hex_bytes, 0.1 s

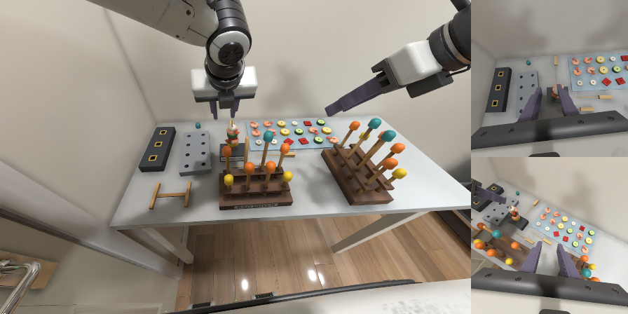R 249 197 343, -25 82 52, 90 0 43, 40. L -34 256 412, -8 83 56, 99 0 15, 40. Camera 459, 0 74 68, 100 0 0

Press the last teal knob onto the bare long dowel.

800800800800800800B0D8F77C18A77EB81B81DB0D
